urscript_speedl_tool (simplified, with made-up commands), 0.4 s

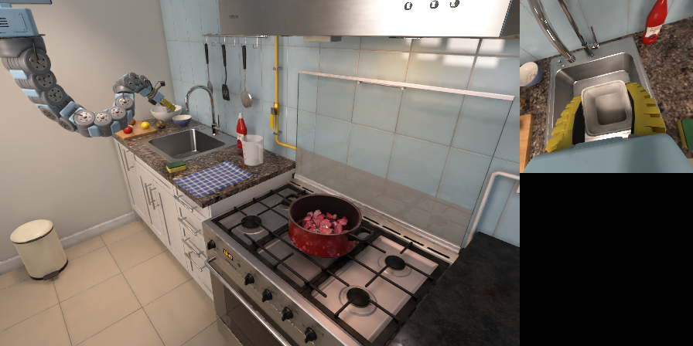R -540 436 1742, 51 72 47, 67 0 -74, 60. Base. Camera 1621, -1 45 89, 100 3 0

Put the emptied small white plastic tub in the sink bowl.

speedl(in_tool([-0.012, 0.000, 0.012, 0.00, 0.00, 0.00]), a=5)
rq_move(99)
set_base([0.000, -0.001, 0.000])
